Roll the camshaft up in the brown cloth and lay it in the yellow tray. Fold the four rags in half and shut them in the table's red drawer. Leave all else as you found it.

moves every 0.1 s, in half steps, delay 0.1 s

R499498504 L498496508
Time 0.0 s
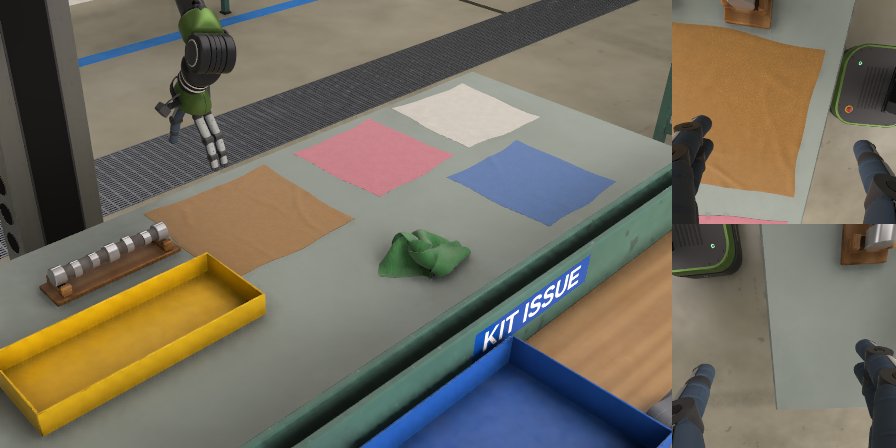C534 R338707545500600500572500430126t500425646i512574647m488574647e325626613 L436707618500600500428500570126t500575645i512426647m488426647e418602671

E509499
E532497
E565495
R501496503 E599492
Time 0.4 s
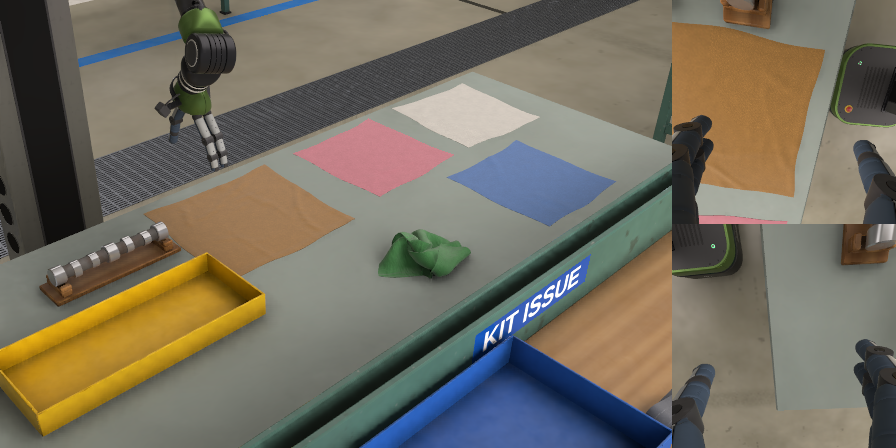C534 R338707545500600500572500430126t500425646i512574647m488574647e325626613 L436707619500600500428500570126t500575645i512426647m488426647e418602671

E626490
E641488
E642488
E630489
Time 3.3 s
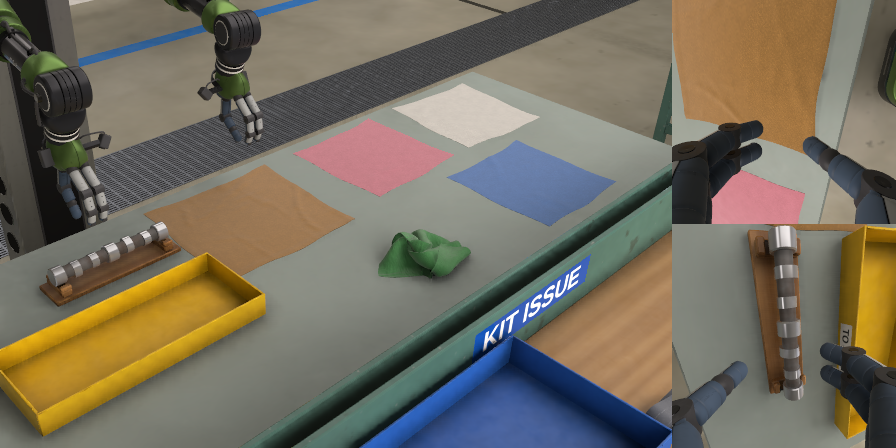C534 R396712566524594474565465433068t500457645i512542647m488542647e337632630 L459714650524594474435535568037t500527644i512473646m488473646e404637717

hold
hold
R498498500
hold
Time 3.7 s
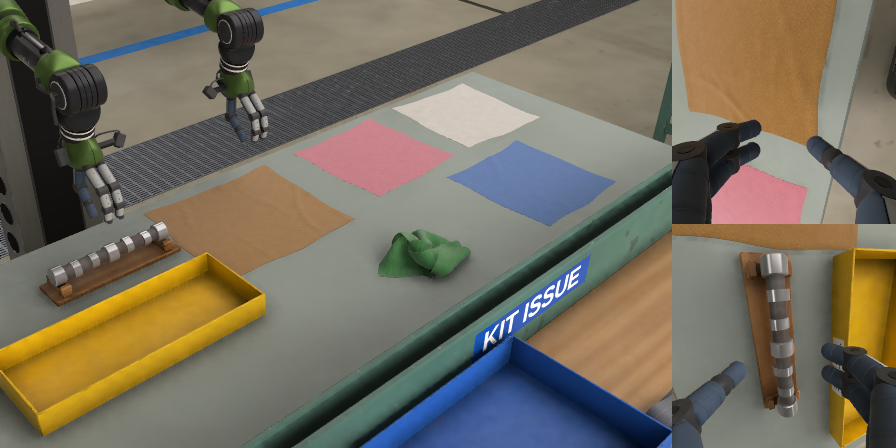C534 R400713568526593473564463433069t500456645i512543647m488543647e339632631 L460715652526593473437538568043t500530646i512470647m488470647e403638721

hold
hold
R498496502
L498498502
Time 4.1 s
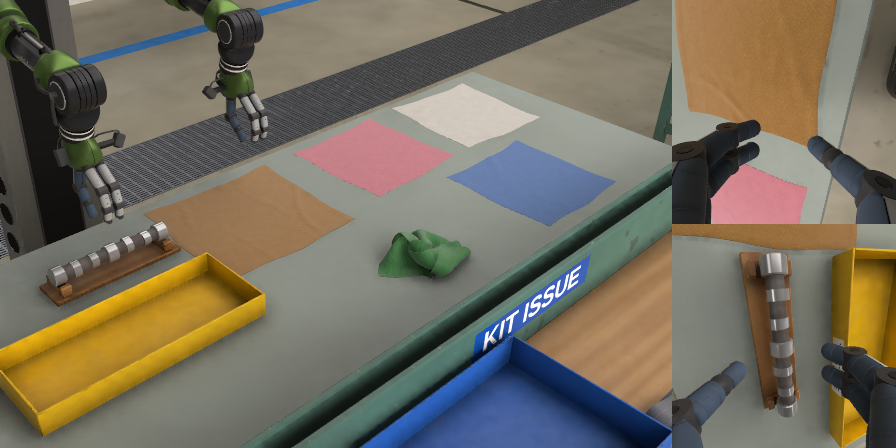C534 R400712568526593473564463433069t500456645i512543647m488543647e339632631 L460715652526593473437537568044t500531646i512470647m488470647e403638721

hold
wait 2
R497498505 L497500503
B501500500
R495498505 L495498505 B502500500
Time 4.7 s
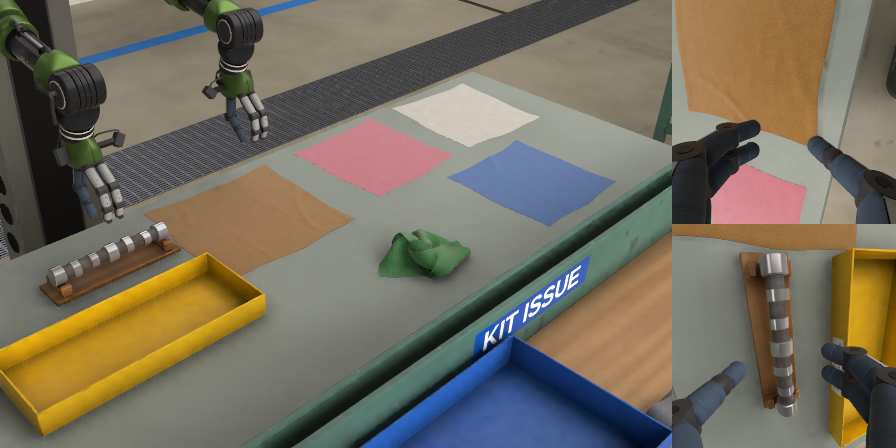C534 R400712568526593473564463433069t500456645i512543647m488543647e339632631 L460715652526593473437537568044t500531646i512470647m488470647e403638721

R495498505 L495498505 B503500500
R493498506 L493498506 B503501500
R491498506 L491498506 B504501500
R488498509 L488498509 B505501500
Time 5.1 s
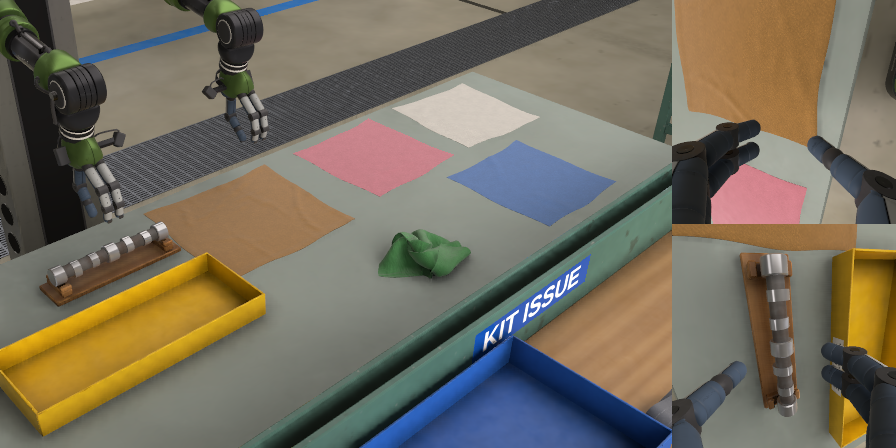C534 R400712568526593473564463433069t500456645i512543647m488543647e339632631 L460715652526593473436537568044t500531646i512470647m488470647e403639721

R486498511 L486498511 B506500500
R484500512 L484500512 B507501500
R484498512 L484500512 B508501500
R483500514 L482500512 B508501500
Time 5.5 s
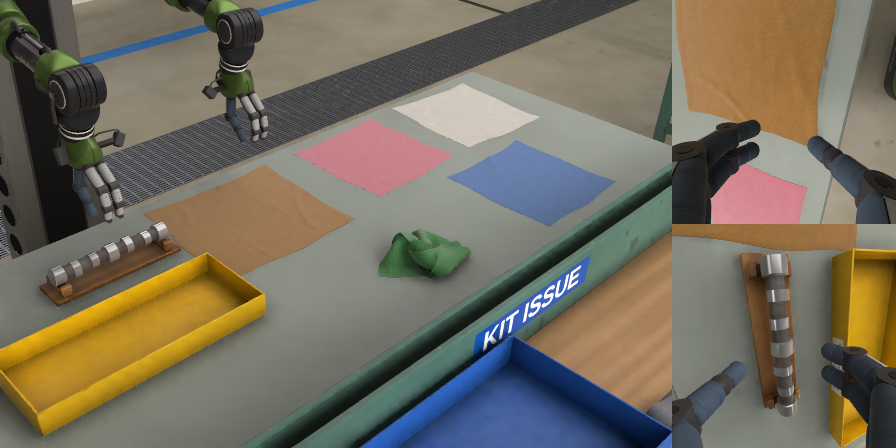C534 R400712568526593473564463433069t500456645i512543647m488543647e339634632 L460715652526593473436537568044t500531646i512470647m488470647e403639721

R481498515 L483500514 B509501500
R479500517 L479498517 B510501499
R477498517 L478498519 B511502499
R476500520 L475498518 B511502500
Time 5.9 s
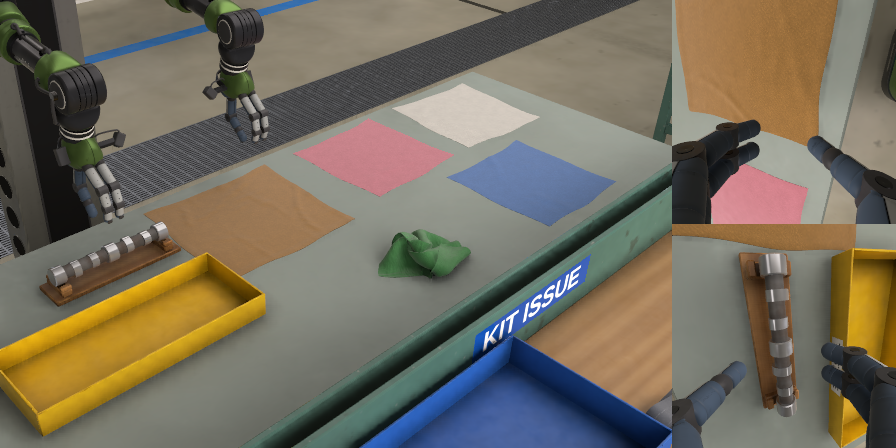C534 R401712568526593473564462433069t500456645i512543647m488543647e339635632 L461715652526593473437538568044t500531646i512470647m488470647e404640721

R476498520 L474500520 B512502500
R474498520 L474500520 B513501500
R472498521 L472498523 B513501500
R470498521 L470500523 B513501500
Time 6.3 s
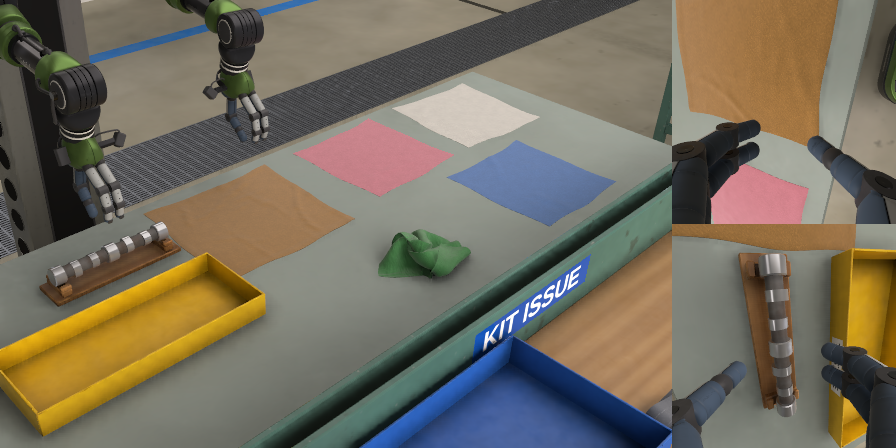C534 R401712568526593473564463433069t500456645i512543647m488543647e339637633 L461715652526593473437538568044t500531646i512470647m488470647e405641722

R468500523 L470498523 B514502500
R469498525 L468500523 B515502500
R469500525 L468498523 B516502500
R469500525 L467500526 B516502499
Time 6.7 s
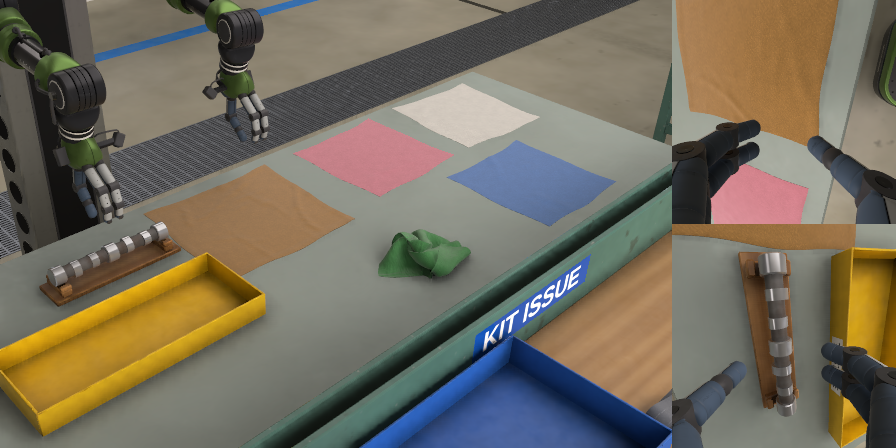C534 R400712568526593473564463433069t500456645i512543647m488543647e339639633 L461715652526593473437538568044t500531646i512470647m488470647e406642723

R466500524 L467498526 B516502499
R465498526 L465500526 B516502500
R463498527 L465498526 B517502500
R463498529 L463500529 B517502500
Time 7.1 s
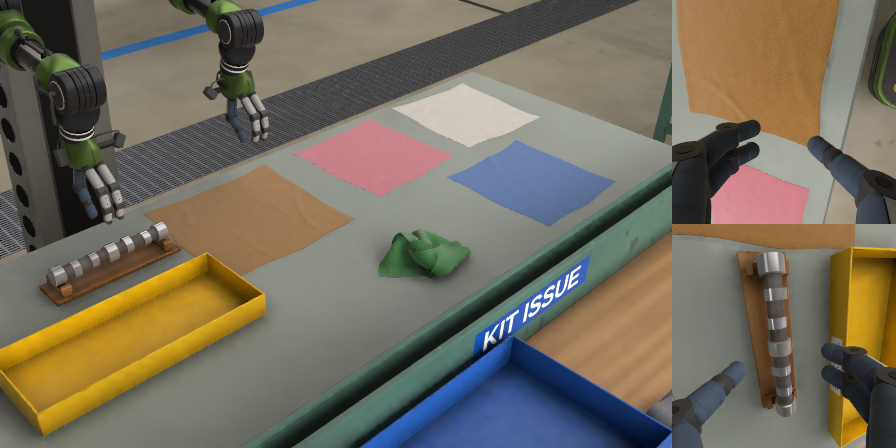C534 R401712567526593473564463433069t500456645i512543647m488543647e340641634 L461715651526593473437537568044t500531646i512470647m488470647e407642724

R463500529 L463500529 B517502499
R465498528 L463500529 B517502500
R461500529 L463498529 B518503500
R463498527 L463498529 B518503500
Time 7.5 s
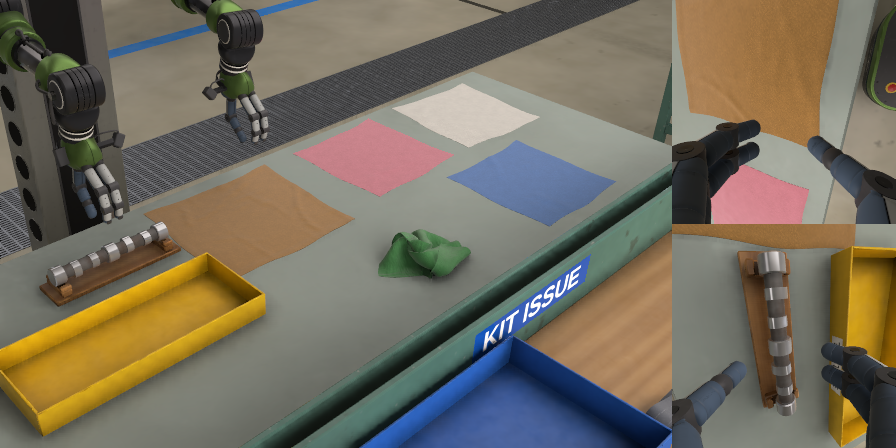C534 R400712567526593473564463433069t500456645i512543647m488543647e341642635 L460715651526593473437537568044t500531646i512470647m488470647e409642725

R461500529 L463500529 B518502499
R463498529 L463500529 B518502499
R462500529 L461498527 B518502500
R462500529 L462498529 B518502500
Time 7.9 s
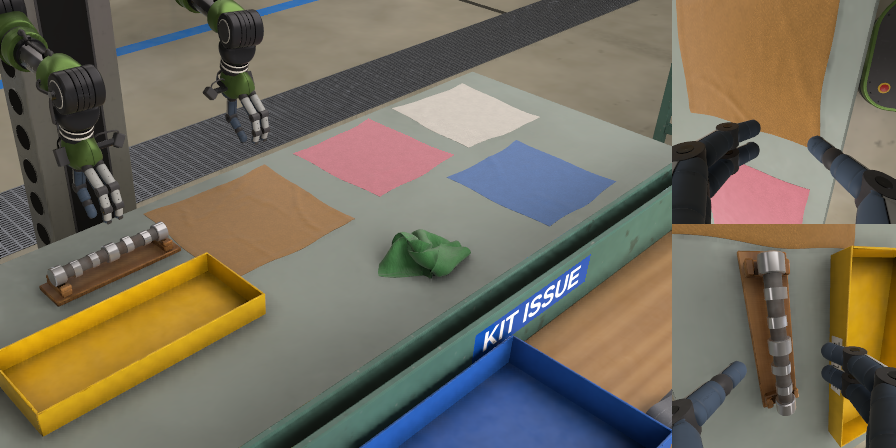C534 R400712567526593473564463433069t500456645i512543647m488543647e342642636 L461715651526593473437538568044t500531646i512470647m488470647e412642726

R463498529 L462498529 B517502500
R463498529 L462500529 B517503500
R463498529 L463500529 B517503500
R463500529 L463500529 B518502499
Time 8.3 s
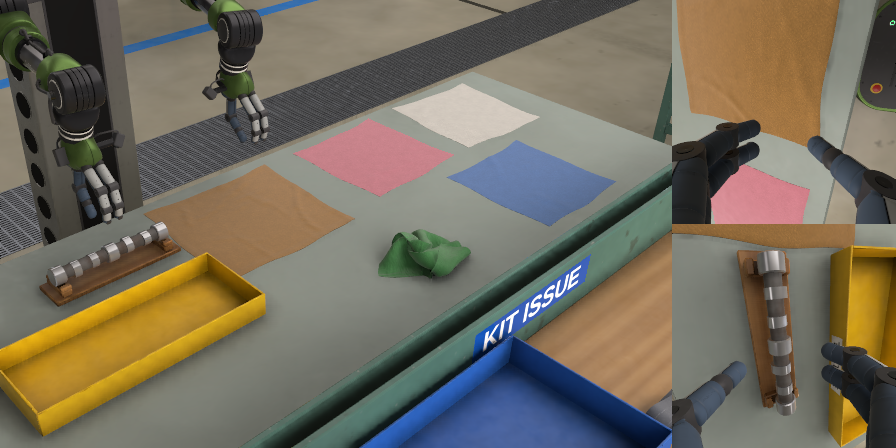C534 R400712567526593473564463433069t500456645i512543647m488543647e343642637 L461715651526593473437538568044t500531646i512470647m488470647e415640728

R465500526 L465500528 B517502499
R465500526 L465500526 B517502500
R465500526 L465500526 B516502500
R465498526 L465498526 B516502500
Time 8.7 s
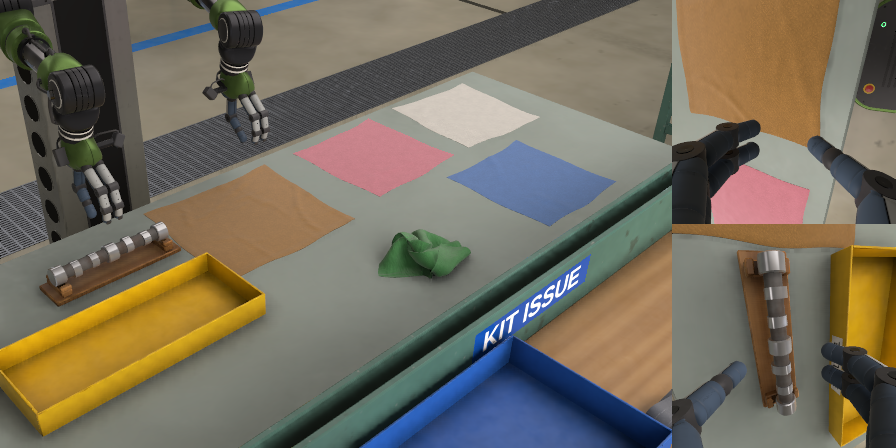C534 R400712567526593473564463433069t500456645i512543647m488543647e345641638 L461715651526593473437537568044t500531646i512470647m488470647e418639729

R467498526 L467498526 B515502500
R467498526 L468498524498500500500 B515502500
R468500524 L468500524 B514502500
R468500524 L470500523 B514502499
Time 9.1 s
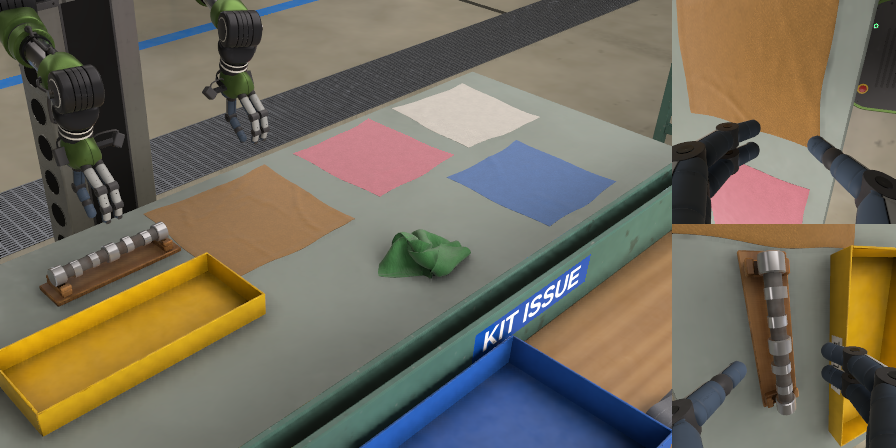C534 R400712567526593473564463433069t500456645i512543647m488543647e347640639 L461715651526593473437538568044t500531646i512470647m488470647e422637731

R472500521 L470500523 B514501499
R472500521 L474500520 B513501500
R473500518 L474500520 B512501500
R474498520 L476500520 B511502500
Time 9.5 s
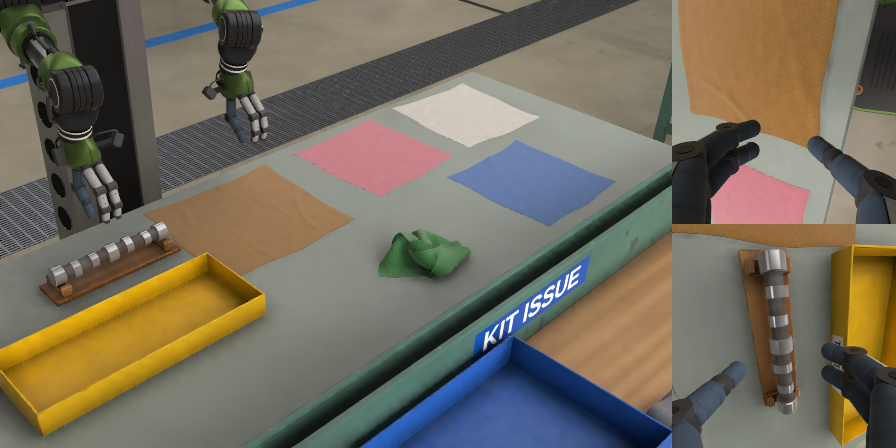C534 R400712567526593473564463433069t500456645i512543647m488543647e349639641 L460715651525593472437538568044t500531646i512470647m488470647e427635733

R476498520 L476498520 B511502500
R478498519 L477498518 B510502500
R481500517 L479500515 B510501500
R483500514 L480500513 B509501500
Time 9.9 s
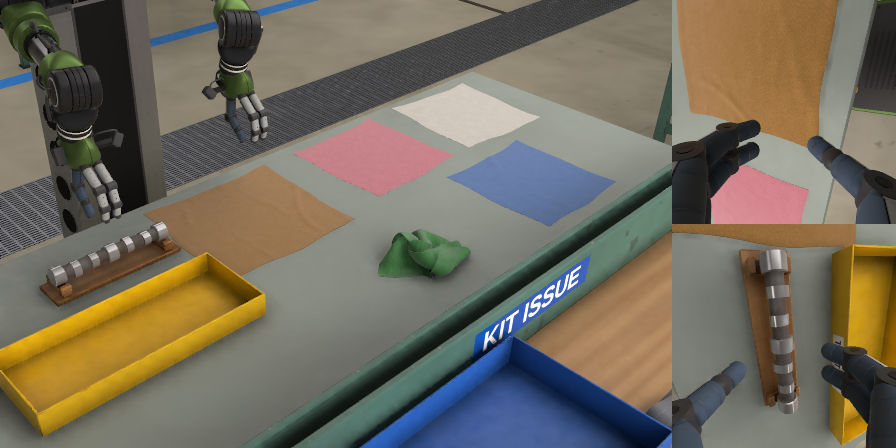C534 R400712568526593473564463433069t500456645i512543647m488543647e351638642 L460715651526593472437538568044t500531646i512470647m488470647e431634734

R482500512 L482500512 B508501500
R484500510 L484500512 B507501500
R486500509 L486500511 B506501500
R488500509 L488500511 B506500500
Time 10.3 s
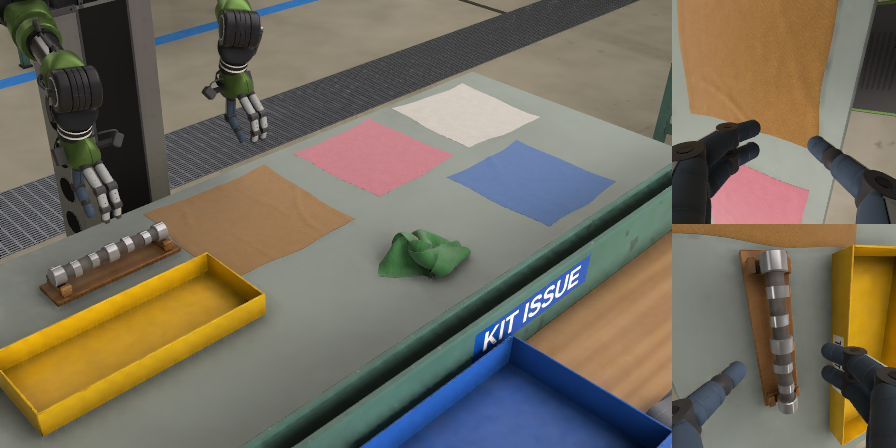C534 R400712567526593473564463433069t500456645i512543647m488543647e352637643 L460715651525593472437538568044t500531646i512470647m488470647e435633735

R488500509 L490498509 B505500500
R489500507 L491498506 B504500500
R493500506 L493498504 B503501499
R495498505 L493500504
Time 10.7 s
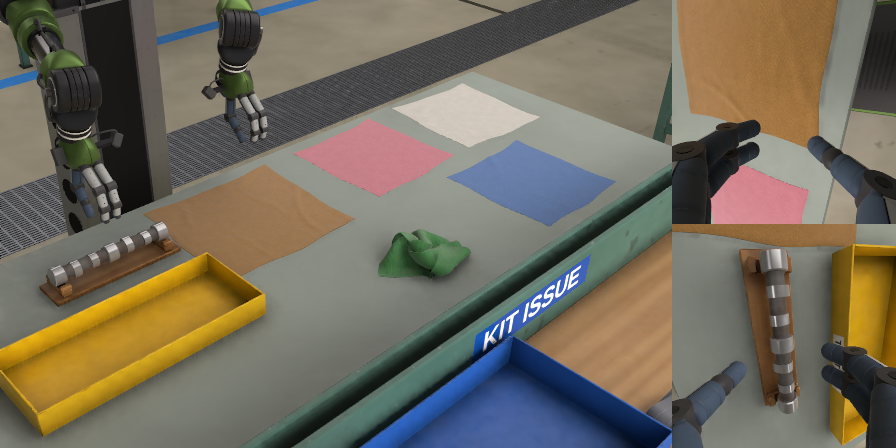C534 R399712567526593473564463433069t500456645i512543647m488543647e353636644 L460715651525593472437538568044t500531646i512470647m488470647e438632735

hold
L497500503
hold
R498500500
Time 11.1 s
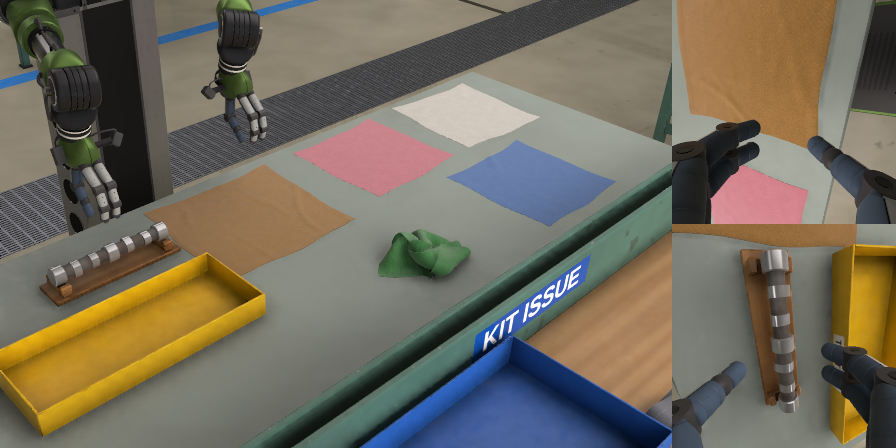C534 R399712568526593473564463433069t500456645i512543647m488543647e353636644 L460715652525593472437538568044t500531646i512470647m488470647e439632736

hold
hold
R504516493505500505500t500505500i500495500m500495500
R509532486511500510500
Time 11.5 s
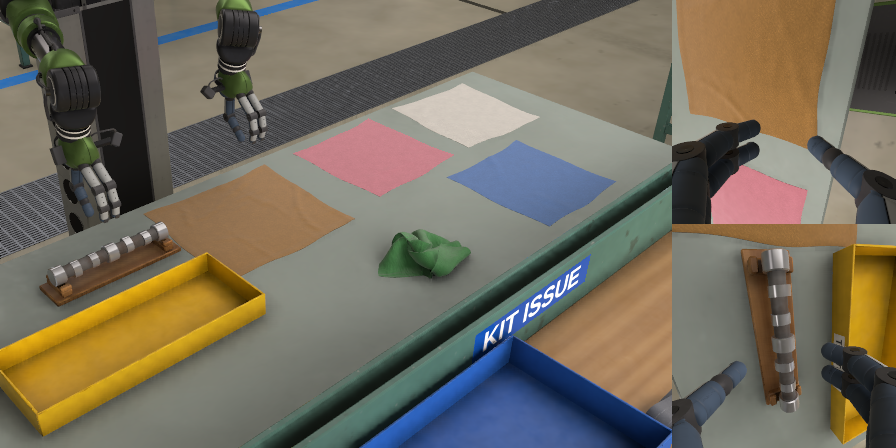C534 R399712568526593473564463433069t500456645i512543647m488543647e353636644 L459715652525593472437538568044t500531646i512470647m488470647e439632736

R514544480515500513500t500505500i500495500m500495500
R514546480516500515500t500501500i500499500m500499500
R514544482516500515500t500509499i500493499m500493499
R513542485516500515500t500503500i500497500m500497500
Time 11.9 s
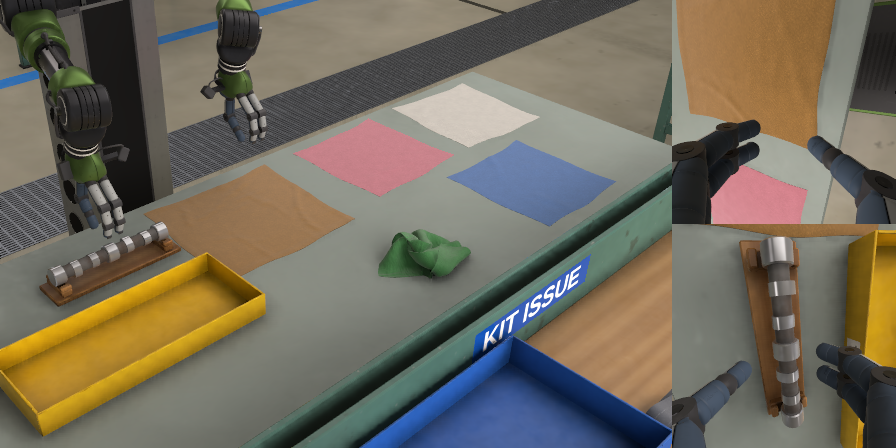C534 R401719565519596480566473430060t500461645i512538647m488538647e357639636 L460715652525593472437538568044t500531646i512470647m488470647e439632736

R511540487515500513500t500509499i500493499m500493499
R508538490513500511500t500498501i500501501m500501501
R508534490511500510500
R506532492508500508500
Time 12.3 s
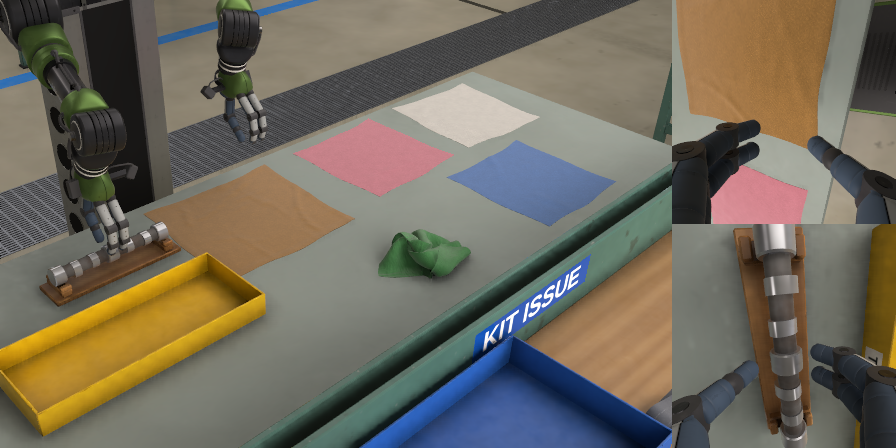C534 R402726563512599488568484428050t500466645i512534647m488534647e363641627 L460715652525593472437538568044t500531646i512470647m488470647e439632736

R506530492508500508500i500501500m500501500
R505526495508500508500
R503518497
hold
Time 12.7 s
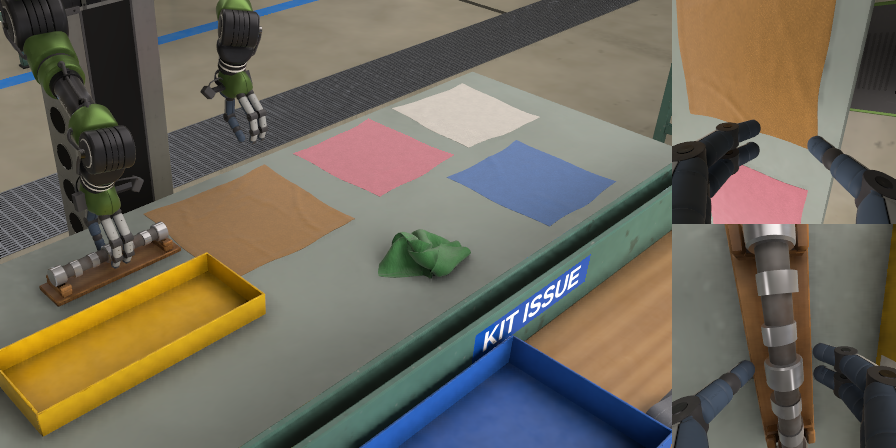C534 R403731562507600493568490428054t500464646i512535647m488535647e367642621 L460715652525593472437538568044t500531646i512470647m488470647e439632736

hold
hold
hold
hold
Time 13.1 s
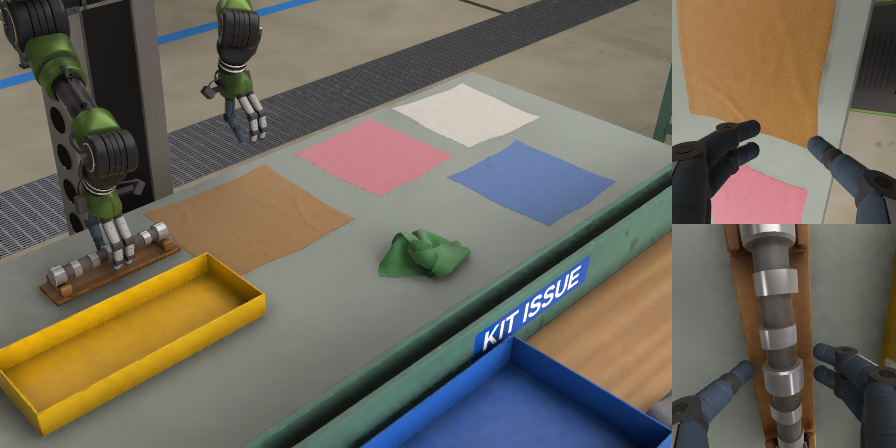C534 R404732562506600494568491428054t500464646i512535647m488535647e368642619 L460715652525593472437538568044t500531646i512470647m488470647e439632736

hold
R500502498
hold
hold
hold
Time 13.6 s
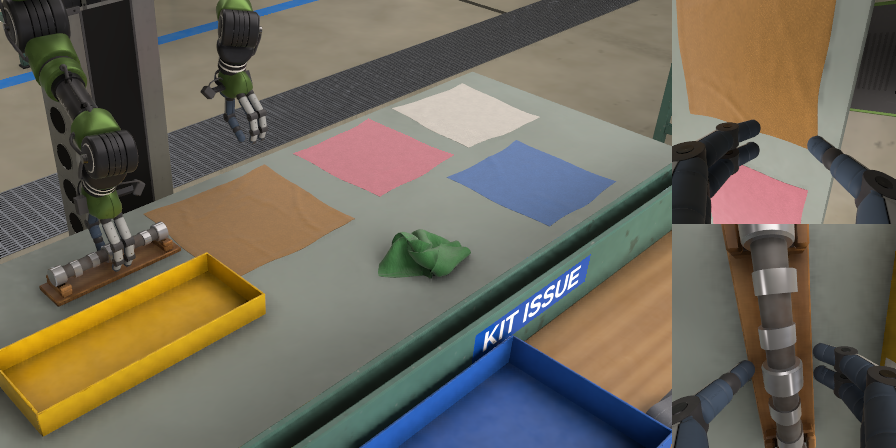C534 R404732562506600494568491428054t500464646i512535647m488535647e368642619 L460715652525593472437538568044t500531646i512470647m488470647e439632736

R499500502t500505500i500495500m500495500
R497500503
Rt500506500i500495500m500495500
Rt500506500i500494500m500494500
Rt500506500i500494500m500494500
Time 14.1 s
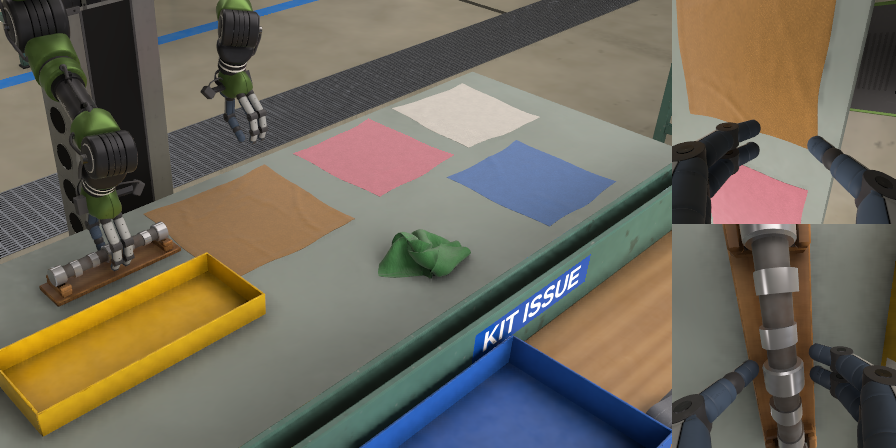C534 R403732562506600494568491428045t500468646i512531647m488531647e368642619 L460715652525593472437538568044t500531646i512470647m488470647e439632736

Rt500506500i500494500m500494500
Rt500506500i500494500m500494500
Rt500506500i500494500m500494500
Rt500506500i500494500m500494500
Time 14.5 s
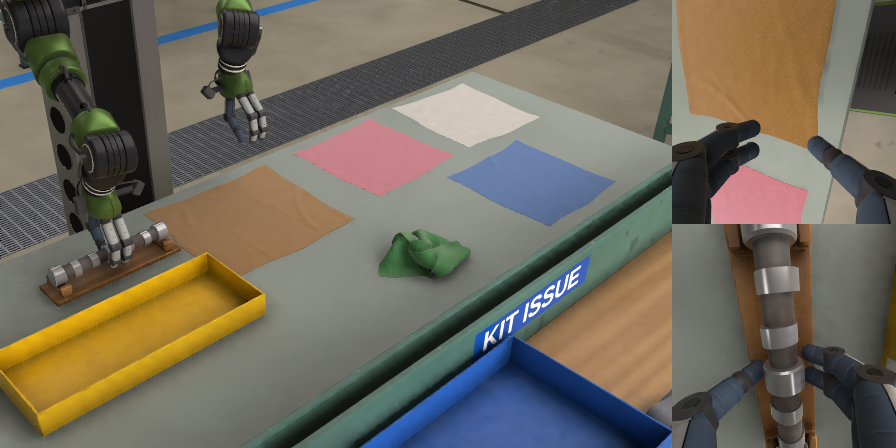C534 R403732562506600494568491428031t500476646i512524647m488524647e368642619 L460715652525593472437538568044t500531646i512470647m488470647e439632736

Rt500502499i500499499m500498499
Rt500513494i500490496m500490496
Rt500525488i500480492m500480492
Rt500533483i500473489m500473489
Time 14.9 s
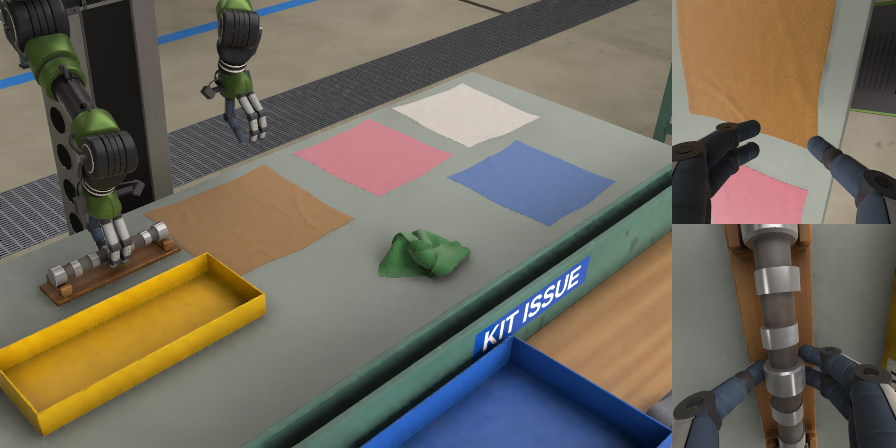C534 R403732562506600494568491428025t500479645i512521646m488521646e368642619 L460715652525593472437538568044t500531646i512470647m488470647e439632736

Rt500531484i500474489m500474489
hold
hold
hold
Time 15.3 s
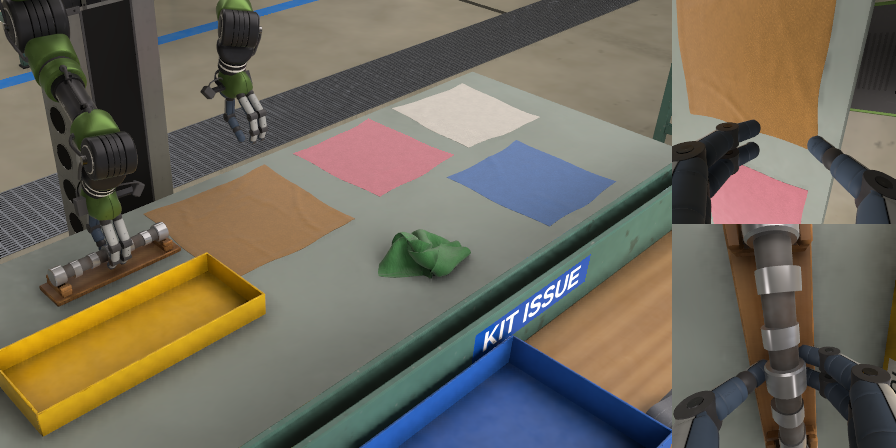C534 R403732562506600494568491428023t500481644i512520646m488520646e368642619 L460715651525593472437538568044t500531646i512470647m488470647e439632736

R500494502
R500490502
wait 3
R499482502498500499500
R499472502497500495500
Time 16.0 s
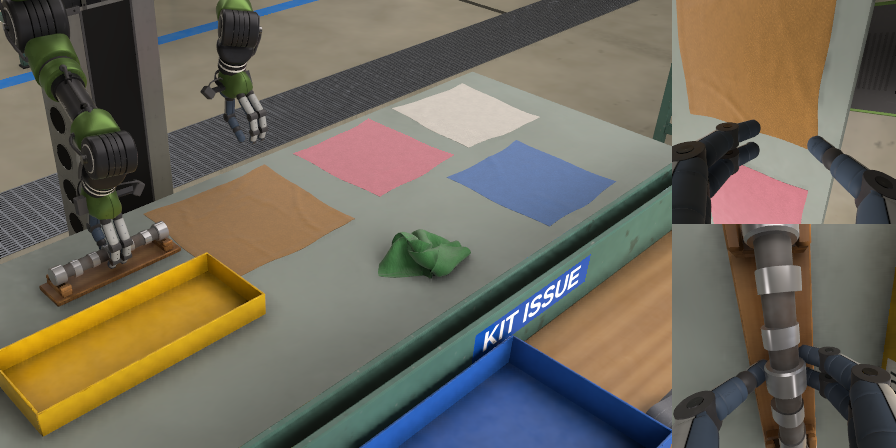C534 R403732562506600494568491428023t500481644i512520646m488520646e368642619 L460715651525593472437538568044t500531646i512470647m488470647e439632736

R499464502494500493500
R497464503494500493500
R499466502492500494500
R497462505492500494500
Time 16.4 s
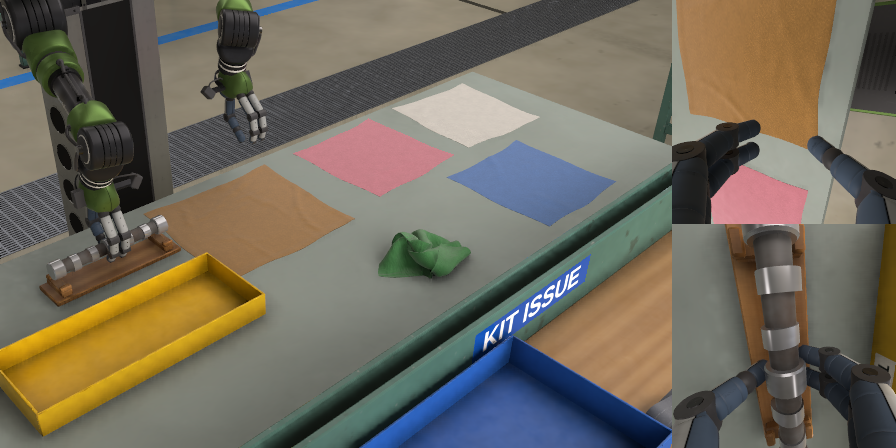C534 R403728562509599491568487428023t500481644i512520646m488520646e366642622 L460715651525593472437538568044t500531646i512470647m488470647e439632736

R499464502492500494500
R501468504494500493500
R507474513495500495500 L499500504
R518476523495500495500 L501502506502500501500
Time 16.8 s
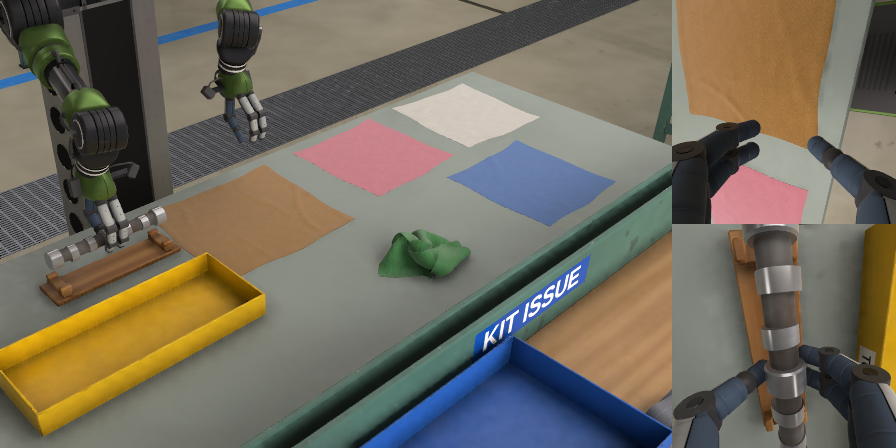C534 R403723562512598487568482428023t500481644i512520646m488520646e363641626 L460715651525593472437538568044t500531646i512470647m488470647e439632736

R532478540495500497500 L503504512503500503500
R545480553495500495500 L504506516503500503500
R554482563 L505508521503500503500
R557486569497500495500 L508508525505500503500
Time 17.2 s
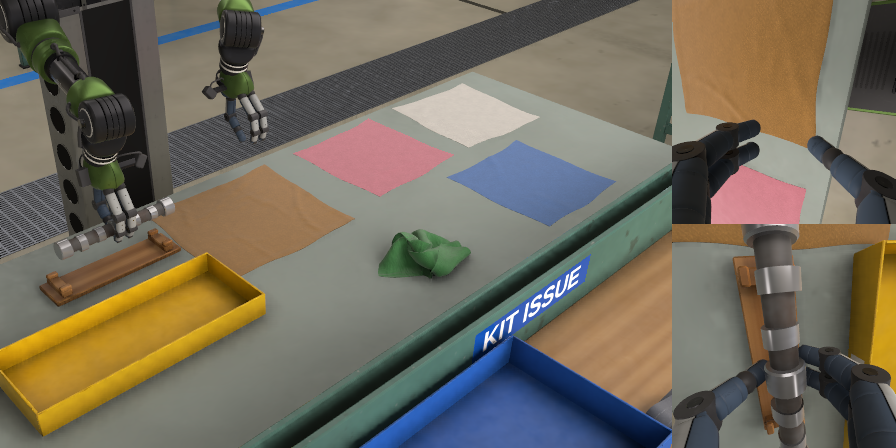C534 R408721567515598484567479429023t500481644i512520646m488520646e360641629 L460715653524593473437536568044t500531646i512470647m488470647e437632736

R559490570 L509510529
R564492571500500498500 L509510531505500503500
R567496575 L510512533
R572498578502500501500 L509512531503500503500
